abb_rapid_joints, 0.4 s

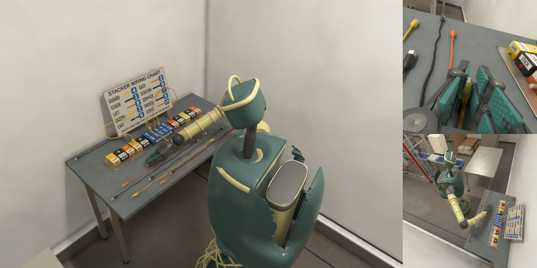R joints 81 56 67 105 6 -13 64, 742 -119 887, 35 85 -38, 92 -38 0, 14. Torso joints 723. Base. Camera -263 829 2212, 42 -65 -63, -83 -55 1
MoveAbsJ [81.2,56.0,66.8,105.3,6.0,-13.4,63.8], vmax, fine, tool0;
g_MoveTo 13.6;
Set_torso [723.4];
Set_base [0.0,0.0,0.0];

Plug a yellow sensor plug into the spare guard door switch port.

MoveAbsJ [96.1,55.3,55.7,105.4,-0.7,-20.6,71.4], vmax, fine, tool0;
g_MoveTo 0.0;
Set_base [0.1,0.0,0.1];
